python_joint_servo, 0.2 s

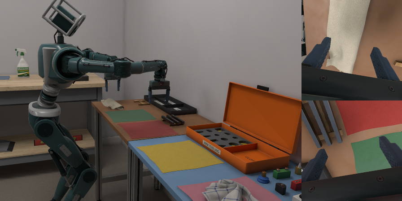R joints 90 48 -91 79 91 -89 -59, 538 -310 127, 0 1 -100, -100 2 0, 97. L joints 88 48 -92 118 87 -88 -21, 396 174 110, 1 0 -100, 100 -1 1, 75. Torso joints 364. Base. Camera -182 -1872 526, 38 90 -23, 92 -39 3
right.servo_j([1.576, 0.846, -1.590, 1.378, 1.589, -1.553, -1.022])
right.gripper.move(0.097)
left.servo_j([1.534, 0.846, -1.597, 2.057, 1.518, -1.532, -0.367])
left.gripper.move(0.075)
torso.move(0.364)
base.move(0.000, 0.000, 0.000)

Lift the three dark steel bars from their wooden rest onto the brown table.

right.servo_j([1.537, 0.780, -1.604, 1.184, 1.578, -1.503, -1.151])
left.servo_j([1.533, 0.846, -1.598, 2.056, 1.517, -1.531, -0.368])
